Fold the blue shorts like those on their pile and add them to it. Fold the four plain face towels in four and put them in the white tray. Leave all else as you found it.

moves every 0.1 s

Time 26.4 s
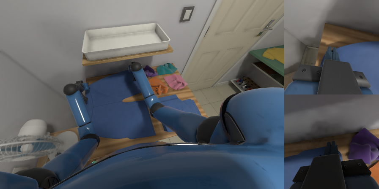C557 R475646421479565574596500527004e521634311 L383652373481569570596500526004e426644268

R504488487505500501500 L501492495504500501500
R504488486505500501500 L501492494503500501500
R504487486505501501500 L501493494503500501500
R503487486504501501500 L502494494503500501500
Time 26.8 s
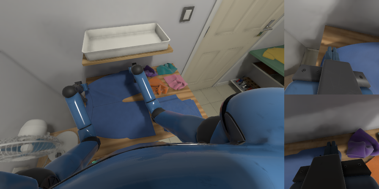C557 R477641415479559578596500526004e524638305 L384649371480565573596500526004e427646265

R503488486 L502495494
R504488485 L502495493
R505488485 L502495493
R505489484 L502495493
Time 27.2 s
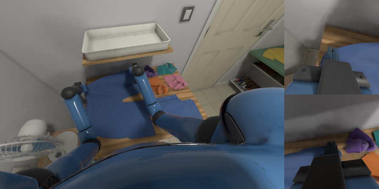C557 R479636409479558579597500526004e525641302 L385647368480565574596500526004e428647262

R504488483 L501496493
R504488483 L502496492
R504488483 L502496492
R505488483 L502496493
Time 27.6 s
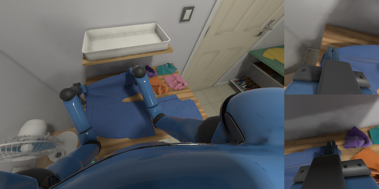C557 R481631401479558579597500526004e526642298 L386645365480565574596500526004e429647261

R505489483 L502497493
R504490484 L502497493
R504491486 L501497493
R504492487 L501498494
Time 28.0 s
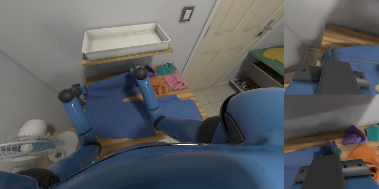C557 R483626394479558579596500526004e527644296 L386644362480565574596500526004e429648259

R503494489 L501499495
R502495491 L501499496
R502495493 L501499497
R501496495 L500499498
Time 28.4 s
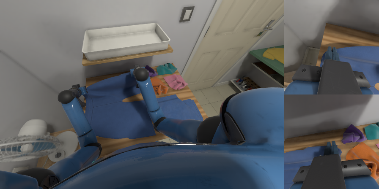C557 R483624390479558579596500526004e527644294 L387644360480565574596500526004e430648258

R501498497
L500500499
hold
hold
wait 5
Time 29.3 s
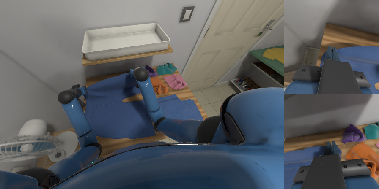C557 R484624390479558579597500526004e527644294 L387644360480565574596500526004e430648257

B493500500
B481500500
B467500500
B455500501
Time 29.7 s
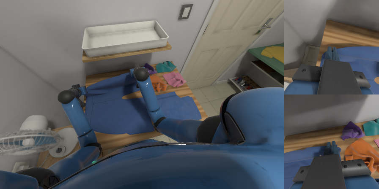C557 R484625390479558578597500526004e527644295 L387644360480565573596500526004e430648258

B446500501
B441500500
B441500500
B445500501
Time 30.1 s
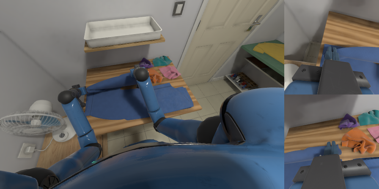C557 R484624390479558579597500526004e526644297 L387643360480565574596500526004e429648261

B453500501
B463500500
B476500500
hold
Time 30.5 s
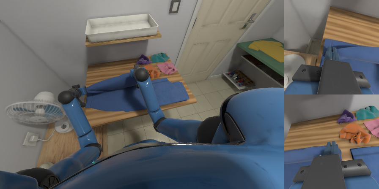C556 R483623391479557579597500526004e526645296 L387643361480564574596500526004e430649259

hold
hold
hold
hold
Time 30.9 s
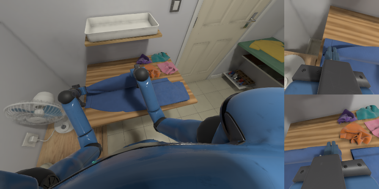C557 R484624390479558579597500526004e527644293 L387644360480565573596500526004e430648257

hold
hold
hold
hold
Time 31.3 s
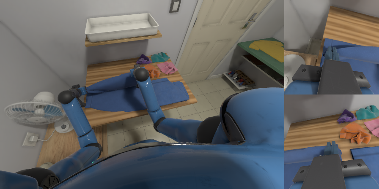C557 R484624390479558579597500526004e527644294 L387644360480565574596500526004e430648257

hold
R501499496 L501499498
R502500494 L501500497
R503502492499500500500 L501502497499500500500
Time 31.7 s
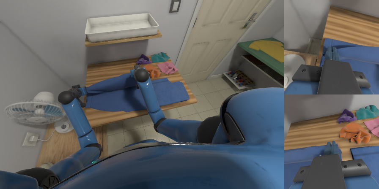C557 R484624388479558579597500526004e527645293 L387644360480565573596500526004e430649257

R503504489 L501502496
R504504487499500499500 L502503495499500500500
R505504485498500499500 L502503494499500499500
R505506482 L502504493498500499500
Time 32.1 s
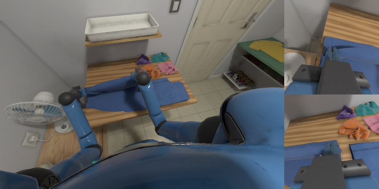C557 R486626382479560577596500526004e529646290 L388645357481566572597500526004e431649256

R505507480498500500500 L502504493
R506508480497500499500 L502504493498500500500
R506508481 L502505493
R505509481498500499500 L502505493498500500500
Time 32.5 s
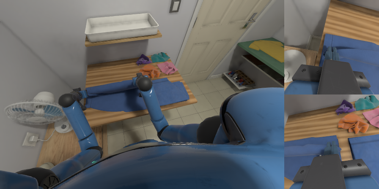C557 R489630374480562575596500526004e532649283 L389648354481568571597500526004e432650253

R505509481498500500500 L503505492498500499500
R505509482498500500500 L503505493498499499500
R505510482498500499500 L502505493
R505511483498500499500 L502505493498500500500
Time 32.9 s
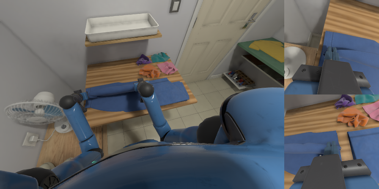C557 R491635366480565573596500527004e536651276 L390650351481570569596500527004e433650251

R505511483497500499500 L501506493
R505511483 L501506494498500500500
R504512484497500499500 L502505494
R504512484497500499500 L502505493498500499500
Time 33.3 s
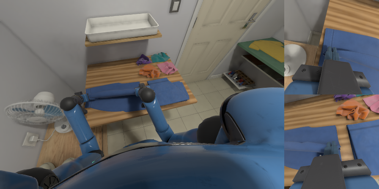C557 R493640359481568571596500527004e541652270 L391653349481572567596500527004e434651249

R505512484497500500500 L501506493
R505514485497500499500 L501506494499500500500
R504515485497500499500 L502506494499500500500
R504515485497500499500 L502506494498500500500
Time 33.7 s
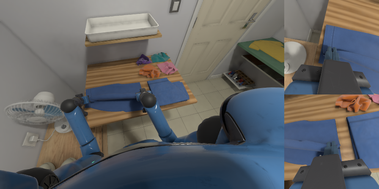C557 R495646352481571568596500527004e545653264 L392656346482574565596500526004e435651247

R504515485497500499500 L501507493498500500500
R504516486497500499500 L501507494498500500500
R504517486497500499500 L501506494
R504516488 L501506495499499499500
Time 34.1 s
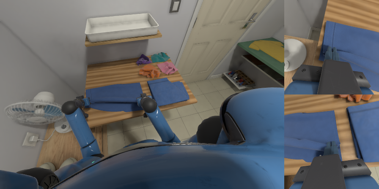C557 R496654346482574565596500527004e551652258 L392659343483575564596500526004e437652245

R504514490498500499500 L501505495499499499500
R503512491497500499500 L501504496499500500500
R502510493 L500504497499500500500
R502508495 L500503497499500500500
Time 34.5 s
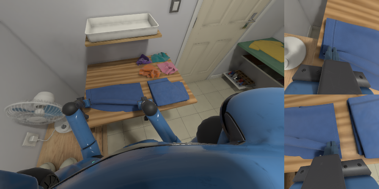C557 R497659342482576563596500527004e554652254 L393661342483576562596500526004e437652243

R502506496499500499500 L500502498
hold
hold
hold
R500499500501500500500 L499499500501500501500
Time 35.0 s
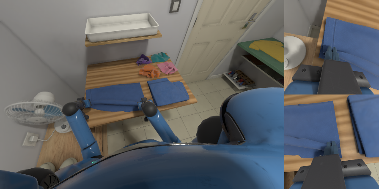C557 R497660342483576562596500527004e555652253 L393661341483576562596500526004e438652243

R501498499503500501500 L499497500503500501500
R501497499506501501500 L500496500505499501500
R501497500507501502500 L500495499506499502500
R501496500509500502500 L499495499507500503500
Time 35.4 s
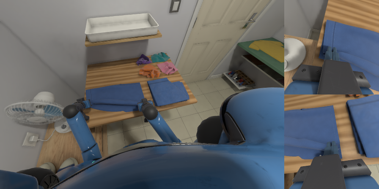C557 R497659342481570569597500526004e559651250 L393659341481571568596500527004e439652240

R501495500511500502500 L499494500509500503500
R500494500511500503500 L499494500510500502500
R500494499511500503500 L499493500510500502500
R501494499511500502500 L500493500509500503500
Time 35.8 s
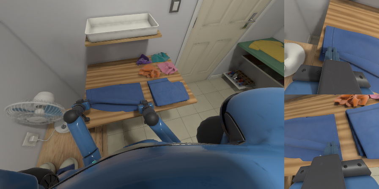C557 R497656341478557579596500526004e566649245 L393657341480560577597499526004e442653234

R501494499511500502500 L500494500509499503500
R501494500512500503500 L499494500510499503500
R501495500512500503500 L499494500510500503500
R501494499511500503500 L499493499509500503500
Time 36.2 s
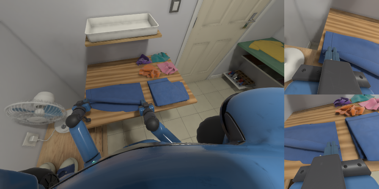C557 R498654341476542588596500526004e572646242 L393654341477548585597500526004e446652228

R500494499511500503500 L499493499509500503500
R501494499511500502500 L499493500510499502500
R501494499511500502500 L500494500510499502500
R501494498512500503500 L500494499509500503500
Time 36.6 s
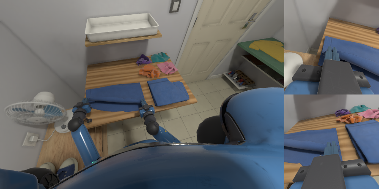C557 R498652341474526593596500527004e577644240 L393651341475535590596500527004e449652224

R501494498512500503500 L499494499509500503500
R501495499510500502500 L499493499509500502500
R501495499508500502500 L500495499507500502500
R500497499506500502500 L499496500505499502500
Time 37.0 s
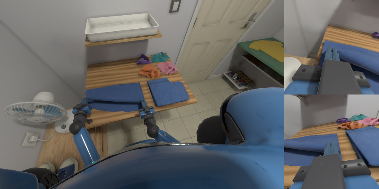C557 R498650340473513595596500527004e580643240 L393649341475524594597500526004e451651221

R500498499504500501500 L499497500504499501500
hold
R501499500501501500500
hold
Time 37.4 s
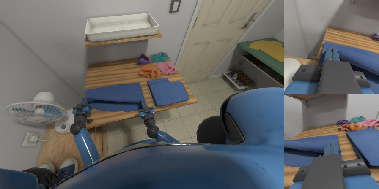C557 R498649340473509596596500527004e581643240 L393649341474521594596500527004e452651220

hold
R501500500500500500516 L500500500500500500516
hold
hold
hold
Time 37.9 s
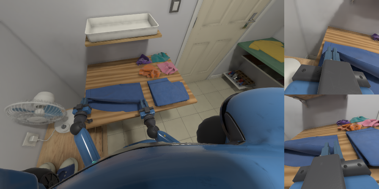C557 R498649340473509596596500527020e581643240 L393649341474521594596500527012e452651220

R500499500
hold
R500500500500500500520 L500499500500500500520
R500500500
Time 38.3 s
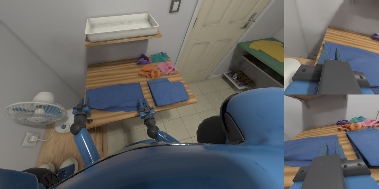C557 R498649340473509596596500527033e581643240 L393649341474521594596500527034e452651220

hold
hold
R500499500500500500510 L500500500500500500510
hold
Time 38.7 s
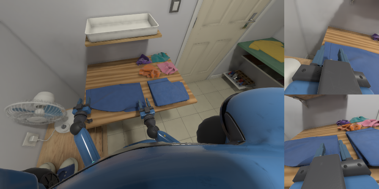C557 R498649340473509596596500527050e581643240 L392648341474521594596500527050e452651220

R500500500
R501500496 L501500497499500500500
R502499492498500500504 L503499493499500500504
R504498486497500499500 L504498487498500500500
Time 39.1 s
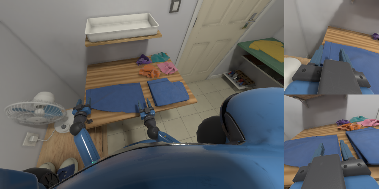C557 R498649338473510596596500527054e583642240 L393648339474522594596500527054e452651219

R505497482496501499500 L505496482496500499500
R504495484494501498500 L505494483495500498500
R503494490491500498500 L503495488493500498500
R501494496488500497500 L502495492490501498500
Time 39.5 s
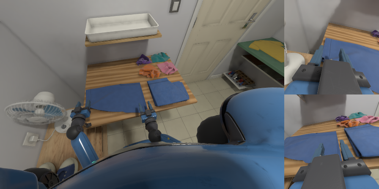C557 R500647332474520595596500526054e588640243 L395646333475530592596500527054e455650216

R500494499486500496503 L502493495488500497500
R500493500485500496500 L502492496487500496500
R499492501485500496500 L503491497486500496500
R499494501490500497500 L504489497486500497500
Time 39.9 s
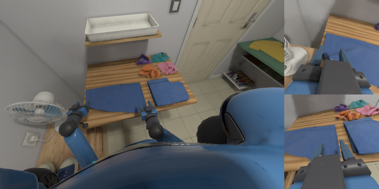C557 R500644332476542588596500526057e581644243 L396643330477548585596500526054e450652223

R499498500496500499500 L504489497487500497500
R500500500 L503492498491500497500
hold
hold
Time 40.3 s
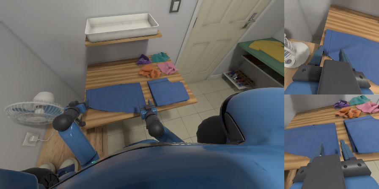C557 R500644331476545586596500526057e579645243 L397640329479560577596500527054e445652230

hold
R498501504497500499500 L499502502498500500500
R497502510494500498503 L497504504495500499497
R495502516491500498500 L496507507493500498500
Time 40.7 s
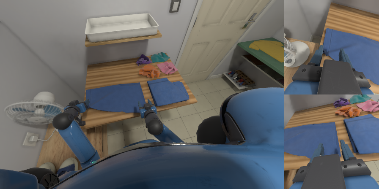C557 R499644334477549584596500526057e574646244 L397641330479562575596500527054e443653233

R493503520489500497507 L495510509490500498500
R491503524487500496500 L494512511488500497500
R490504527485500496510 L494513512487500496494
R490505529484500496500 L494513511487500496500
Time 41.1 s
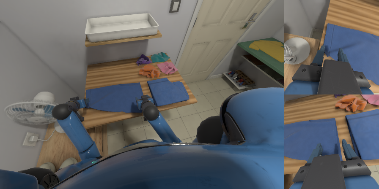C557 R496646344480565573596500527067e555652254 L394646335482575564596500527045e437652244

R490504529484500496503 L494512511487500497496
R489504529485500496500 L494512511487501497500
R489505530485501496500 L494512511487501497497
R489508530484501496500 L494512510487500497500
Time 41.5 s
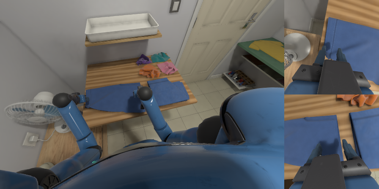C557 R491648357485582556596500526070e537651275 L392652340487587548597500526038e430649256

R489512531485500496500 L494511510487500497496
R488517532485500496500 L494511511487500497500
R487520531485500496500 L495511511488500497497
R488521530486500497500 L495510509488500497500
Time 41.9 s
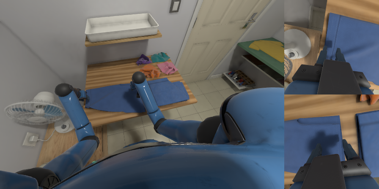C557 R485655371491593535596500526070e526644294 L389657344491595530597501526031e425644267

R489521527488500497500 L495508508489500497500
R491517521491500498500 L496506506492500498500
R494511514495500499500 L497504504495500499500
R497505506498500499500
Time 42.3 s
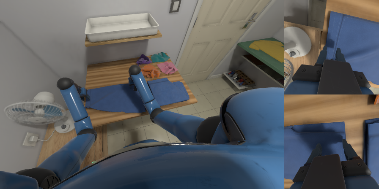C557 R481663380494598520596500526070e522638305 L387660347495598517597501526031e422640274

hold
hold
R500500500
R500501501
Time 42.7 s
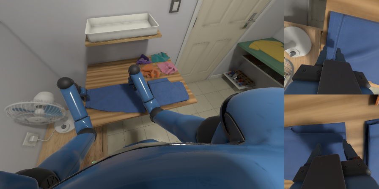C557 R481663381495598520596500526070e521637306 L387660347495598517597501526031e422640275

R499505503
R498509505
R497511506
R497511506
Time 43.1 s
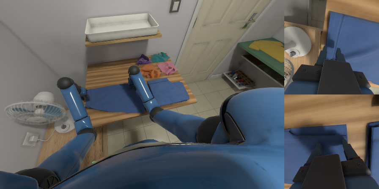C557 R480667383495598520596500526070e521637306 L387660347495598517597501526031e422640275

hold
R500502501
hold
hold
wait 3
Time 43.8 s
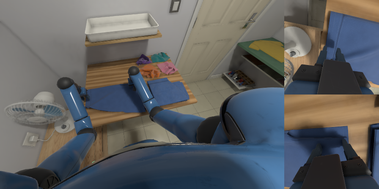C557 R479669384495598520596500526070e521637307 L387660347495598517597501526031e422640275

R500501500
hold
R500501501
R500501503500499500500
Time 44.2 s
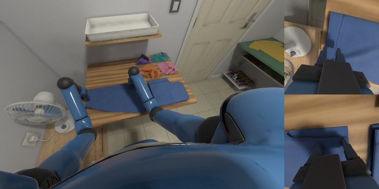C557 R479669384495598520596499527070e521637307 L387660347495598517597501526031e422640275

R500500505500497500500
R499500505500497501500
R499500506500497501500
R499501506500497500500
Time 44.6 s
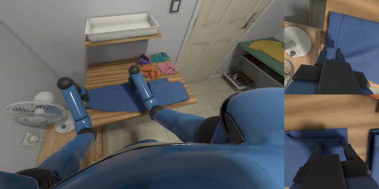C557 R479669387493598520595500531070e521636308 L387660347495598517597501526031e422640275

R499501506500497500500
R499501506500497500500
R499501505
R500501503500499500500
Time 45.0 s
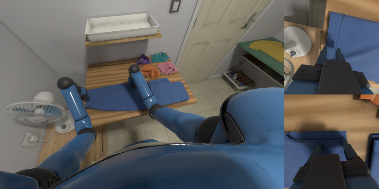C557 R479670389493598519594500534070e520634310 L387660347495598517597501526031e422640275

R500500502500499500500
hold
hold
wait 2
R500497500e500497500 L500501500e500497500
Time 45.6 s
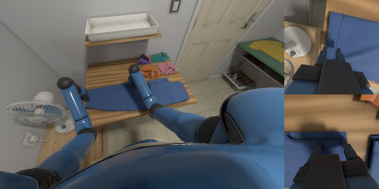C557 R479669389493598519594500535070e520634310 L387660347495598517597501526031e422640275

R500494500e500494500 Le501494498
R500490500e500490500 Le502492497
R500488500e500488500 Le502490496
R500485500e500485500 Le502488495
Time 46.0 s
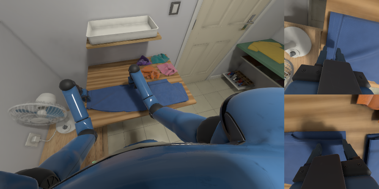C557 R479670389493598519594500535070e520635310 L387665347495598517597501526031e423642273

R500483500e500483500 Le503486495
R500481500e500481500 Le503484494
R500480499e500480500 Le503483494
R500479499e500480499 Le503483495
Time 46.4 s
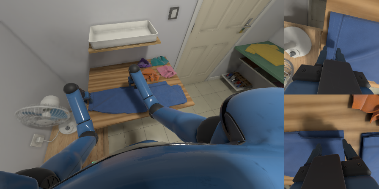C557 R479670389493598519594500535070e520635310 L387674347495598517597501526031e424643271

R500480500e500480500 Le502483495
R500480500e500480500 Le503483495
R500481500e500481500 Le502483496
R500483500e500483500 Le502484497
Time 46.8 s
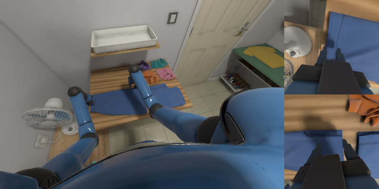C557 R479670389493598519594500535070e520635310 L387683347495598517597501526031e425644269

R501485500e500485500 Le502487497
R501487500e500488500 L501499500e501489498
R500491500e500491500 Le500491499
R500494500e500494500 L500498500
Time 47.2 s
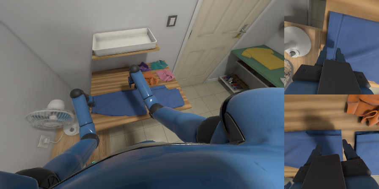C557 R479670389493598519594500535070e520634310 L387687347495598517597501526031e425644268

hold
R500498499
hold
R500499500
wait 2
